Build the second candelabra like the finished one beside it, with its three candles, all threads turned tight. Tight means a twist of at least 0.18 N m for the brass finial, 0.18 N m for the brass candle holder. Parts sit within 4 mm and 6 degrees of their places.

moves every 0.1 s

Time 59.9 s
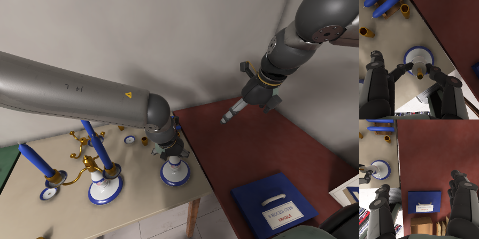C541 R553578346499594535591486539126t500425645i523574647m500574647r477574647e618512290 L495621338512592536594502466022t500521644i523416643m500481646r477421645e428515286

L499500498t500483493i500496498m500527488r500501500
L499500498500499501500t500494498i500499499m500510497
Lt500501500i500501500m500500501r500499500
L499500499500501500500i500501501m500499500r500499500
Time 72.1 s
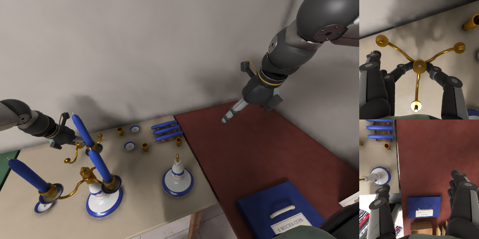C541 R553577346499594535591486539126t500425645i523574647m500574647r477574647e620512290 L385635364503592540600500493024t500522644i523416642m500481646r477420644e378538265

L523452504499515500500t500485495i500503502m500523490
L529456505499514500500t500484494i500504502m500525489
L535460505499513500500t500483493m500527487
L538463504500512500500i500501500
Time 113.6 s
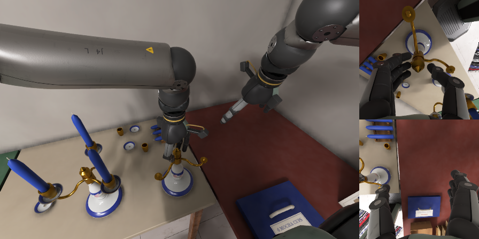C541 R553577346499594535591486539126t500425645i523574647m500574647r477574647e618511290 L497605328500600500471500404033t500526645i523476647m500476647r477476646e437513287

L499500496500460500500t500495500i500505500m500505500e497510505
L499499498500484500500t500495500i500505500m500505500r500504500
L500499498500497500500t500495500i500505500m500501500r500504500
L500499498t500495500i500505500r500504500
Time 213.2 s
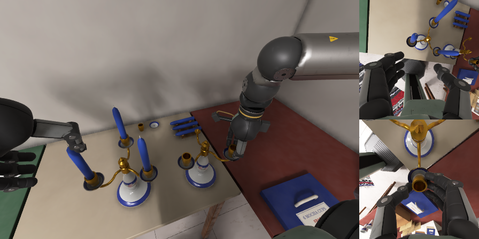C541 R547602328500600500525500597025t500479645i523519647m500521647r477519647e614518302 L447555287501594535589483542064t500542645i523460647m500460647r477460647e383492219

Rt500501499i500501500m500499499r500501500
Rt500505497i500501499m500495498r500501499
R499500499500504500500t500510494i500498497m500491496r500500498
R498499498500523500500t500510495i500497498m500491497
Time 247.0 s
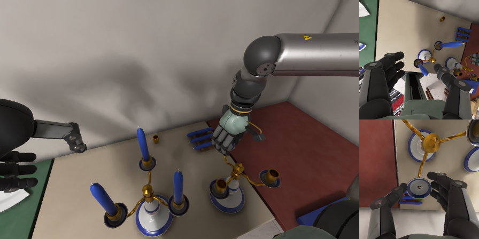C541 R543604334499600498413498450049t500466645i523526646m500532647r477530647e610520308 L447555287501594535589483542064t500542645i523460647m500460647r477460647e383492219

R501501500
hold
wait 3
R500500499
hold
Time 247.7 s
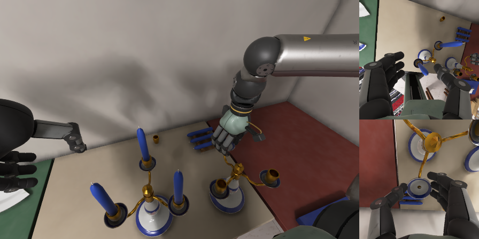C541 R543605335499600498413498450049t500466645i523526646m500532647r477530647e610521308 L447555287501594535589483542064t500542645i523460647m500460647r477460647e383493219

R500501499
hold
R499500498
hold
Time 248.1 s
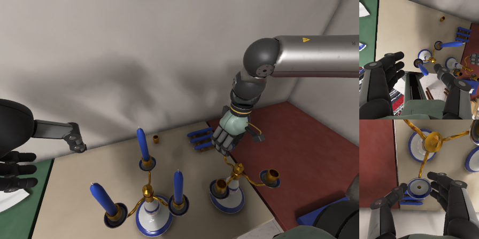C541 R543605335499600498413498450049t500466645i523526646m500532647r477530647e610521309 L447555287501594535589483542064t500542645i523460647m500460647r477460647e383492219

hold
R500499499
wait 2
R500502499
R500504499
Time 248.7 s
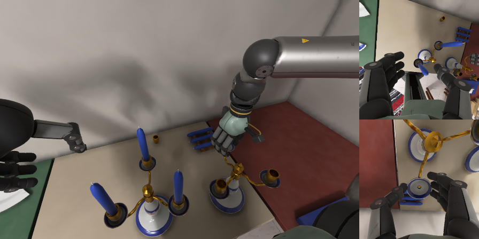C541 R543606335499600498413498450049t500466645i523526646m500532647r477530647e610521309 L447555287501594535589483542064t500542645i523460647m500460647r477460647e383493219

R500504499
R500503499
hold
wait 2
Rt500504500m500496500r500497500
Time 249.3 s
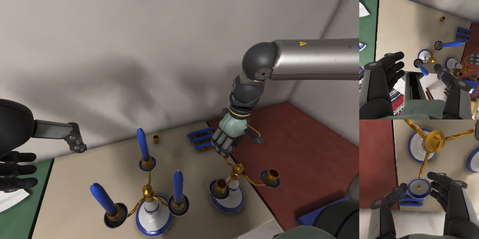C541 R543607335499600498413498450049t500466645i523526646m500532647r477530647e610522309 L447555287501594535589483542064t500542645i523460647m500460647r477460647e383492219

R499499499500499500500t500499500m500499500r500499500
Ri500501500m500501500r500501500
R500499498500501500500
Rt500499500i500502500m500501500r500502500
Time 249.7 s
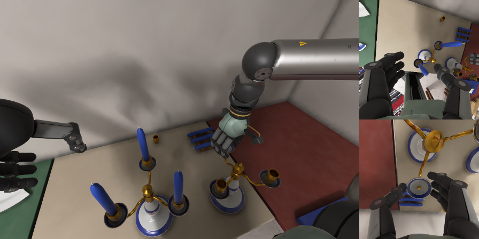C541 R543607334499600498413498451052t500464645i523526646m500534647r477532647e610522309 L447555287501594535589483542064t500542645i523460647m500460647r477460647e383492219

R500499499i500502500m500502500
Rt500495500i500506500m500505500r500505500
Rt500493500i500512501m500506500r500508500
Rt500495500
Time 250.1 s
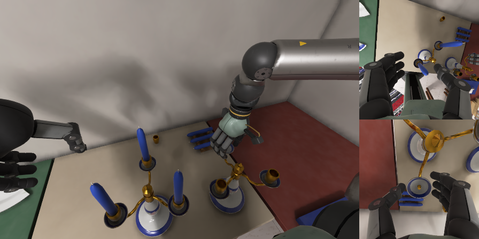C541 R543607335499600498413498451061t500460645i523534647m500538647r477537647e610522309 L447555287501594535589483542064t500542645i523460647m500460647r477460647e383492219

R500499499500499500500
Ri500504500
hold
hold
R499487499501498500500t500504500i500496500m500496500r500496500e498493497
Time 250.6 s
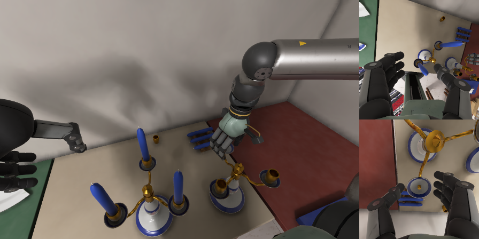C541 R543607335499600497414498450064t500458645i523540647m500540647r477540647e610522309 L447555287501594535589483542064t500542645i523460647m500460647r477460647e383492219

R496478501502495500500t500505500i500495500m500495500r500495500e497487495
R485482507506488502500t500505500i500495500r500495500e492487499
R473493514511482503500t500505500i500495500m500495500r500495500
R467504518514479503500t500505500i500495500m500494500r500495500
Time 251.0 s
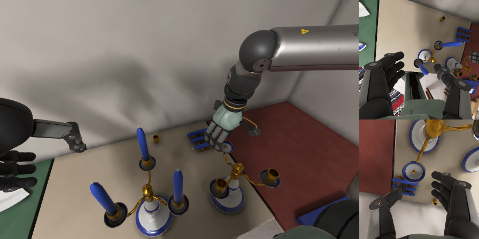C541 R535601340496600509426503433053t500463645i523534647m500534647r477534647e607517309 L447555287501594535589483542064t500542645i523460647m500460647r477460647e383492219

R464511520515479502500t500505500i500495500r500495500
R462515521515479501500t500502500i500499500m500499500r500499500
R461517521514478500500t500505499i500497499m500497499r500497499
R460518522512477499500t500501500i500499500m500499500r500499500e467498520
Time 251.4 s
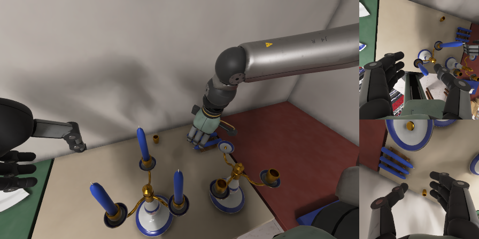C541 R518608349489596526451518414045t500467645i523530646m500530647r477531646e596516317 L447555287501594535589483542064t500542645i523460647m500460647r477460647e384492219

R459518524511475497500t500503499i500498499m500497499r500498499e465506523
R460518525508474495500t500501500i500500501m500500499r500499500e464515525
R460519525505474494500i500500501m500501500e461513522
R460518525502473493500i500501500m500501500
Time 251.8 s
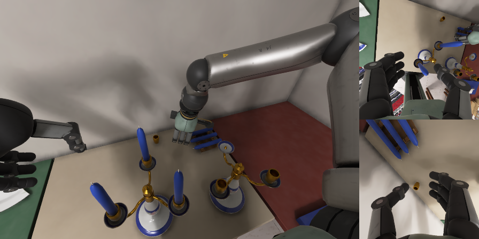C541 R501616360486594530488528405044t500469644i523530647m500530646r477530646e580519326 L447555287501594535589483542064t500542645i523460647m500460647r477460647e384492219

R460517524499472491500
R461516523496471490500i500500499
R462516523495472490500r500501500
R466516522494472490500
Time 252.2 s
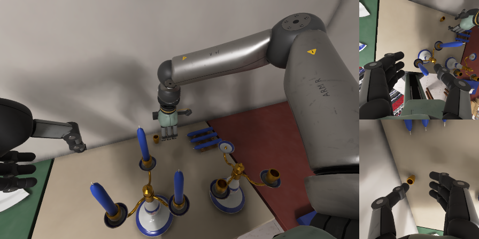C541 R484623371491598518533520408044t500469644i523530646m500530646r477530646e557522332 L447555286501594535589483542064t500542645i523460647m500460647r477460647e384492219

R468516520493473491500e441519504
R472515518493475493500e444525502
R477515516493477494500e447528498
R483512512495482496500e455526496
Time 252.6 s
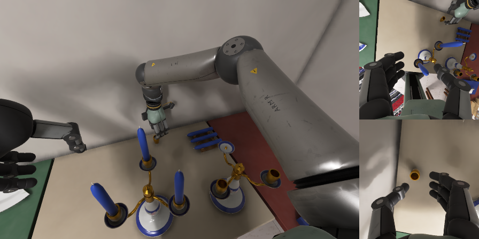C541 R472630378498600504565504424044t500469644i523530646m500530646r477530646e533532332 L447555286501594535589483542064t500542645i523460647m500460647r477460647e384492219

R488510508497486497500e467523495
R494508505498490498500
R497506502499493499500
R499504501500495500500
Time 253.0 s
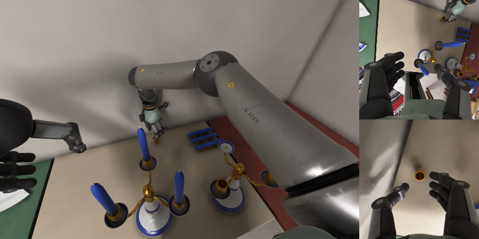C541 R469634380500600500575500434044t500469644i523530646m500530646r477530646e522539330 L447555286501594535589483542064t500542645i523460647m500460647r477460647e384492219

R500504500500497500500
hold
hold
hold
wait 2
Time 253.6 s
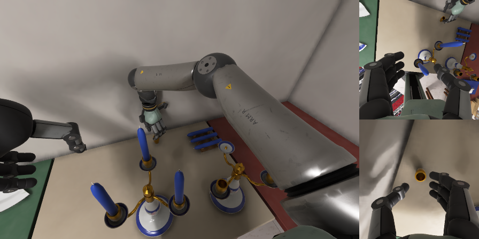C541 R469635380501600500576500435044t500469644i523530646m500530646r477530646e521539330 L447555286501594535589483542064t500542645i523460647m500460647r477460647e384492219

hold
R502499499
R503499499
hold
hold
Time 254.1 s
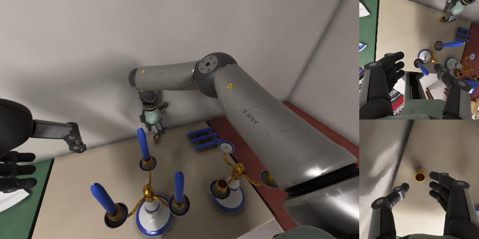C541 R469635380500600500576500435044t500469644i523530646m500530646r477530646e522539330 L447555286501594535589483542064t500542645i523460647m500460647r477460647e384492219

hold
R502508499e499513502
R503517499500500501500e500519503
R503520499e500520503
R502517499e497514500
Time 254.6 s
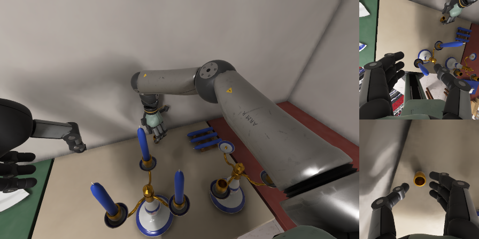C541 R469640380500600500576500435044t500469644i523530646m500530646r477530646e522545331 L447555286501594535589483542064t500542645i523460647m500460647r477460647e384492219

R501513498e496511500
R501509498500500500500
R501506499
R501505499
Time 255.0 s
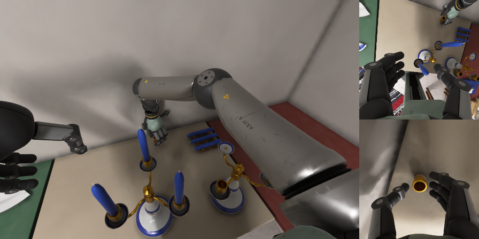C541 R469646380500600500576500435044t500469644i523530646m500530646r477530646e522549331 L447556286501594535589483542064t500542645i523460647m500460647r477460647e384493219

hold
hold
Rt500501500i500499500m500499500r500499500
Rt500505500i500495500m500495500r500495500
Rt500508500i500492500m500492500r500492500
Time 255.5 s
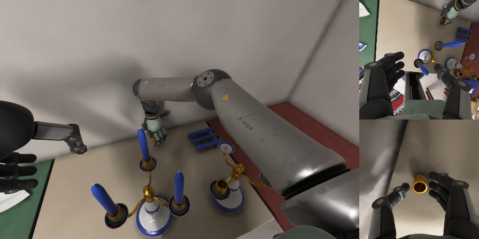C541 R469646380500600500576500435039t500471645i523528646m500528646r477528646e521549331 L447556286501594535589483542064t500542645i523460647m500460647r477460647e384493219

Rt500511500i500490500m500489500r500489500
Rt500511500i500489500m500489500r500489500
Rt500511500i500489500m500499500r500489500
Rt500501499i500501500m500499499r500501500
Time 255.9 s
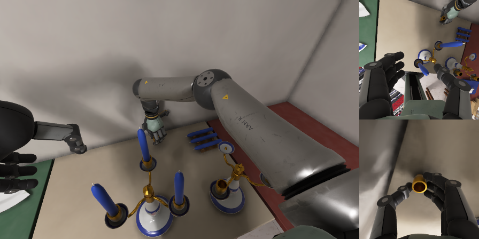C541 R469646380500600500576500435026t500479645i523516646m500523647r477516646e521549331 L447556286501594535589483542064t500542645i523460647m500460647r477460647e384493219

Rt500506497i500501499m500495498r500501499
Rt500509495i500500498m500490497r500500498
Rt500511495i500497498r500497498
Rt500512496i500495499m500487497r500495499
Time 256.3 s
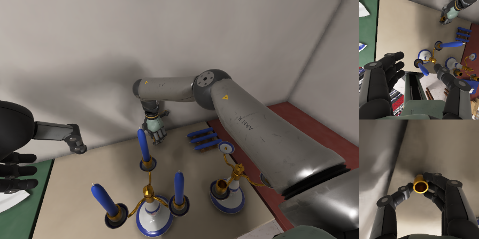C541 R469646380500600500576500435024t500481643i523517645m500523647r477516645e521549331 L447556286501594535589483542064t500542645i523460647m500460647r477460647e384493219

hold
Rt500510497m500486496
Rt500510497i500496499m500485496r500498500
hold
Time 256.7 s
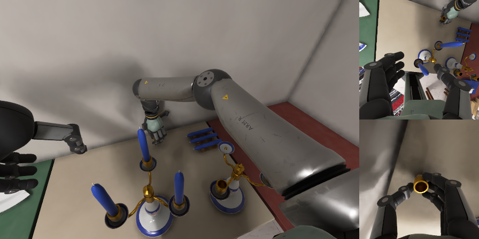C541 R469646380500600500576500435024t500482644i523515645m500523647r477512645e521549331 L447556286501594535589483542064t500542645i523460647m500460647r477460647e384493219

R502498499
R502488498500498500500
R503475497500495500500t500512496i500496499m500485496r500499500
R510464493500488500500
